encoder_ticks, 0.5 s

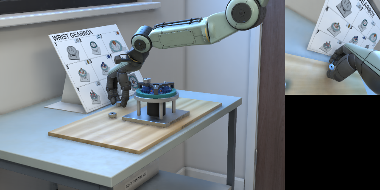R joints -12 15 65 -22 -48 37, 670 83 32, 2 -1 -100, 96 -26 2, 30, tips 20 32 148, 30 81 150, 8 81 150, -13 48 80. Torso joints 820. Camera -422 1288 451, 62 -75 -24, -78 -63 -2
1912,2220,2793,1793,1503,2473,30,20,32,148,30,81,150,8,81,150,-13,48,80,820

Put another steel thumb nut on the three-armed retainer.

1912,2220,2793,1793,1503,2473,17,20,38,148,30,74,150,8,72,150,-13,49,80,820
